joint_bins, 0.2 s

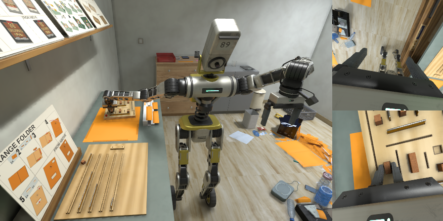R joints -55 28 95 54 -156 82 78, -316 -675 879, -48 -5 -87, -10 99 0, 23. L joints 130 30 -110 81 -56 97 -133, 464 156 1226, 0 0 -100, 0 -100 0, 110. Torso joints 466. Base. Camera 1030 -352 1603, -87 9 -48, 9 100 2

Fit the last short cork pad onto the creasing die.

124 126 131 136 132 135 126 53 128 128 128 128 128 128 128 255 128 128 128 128
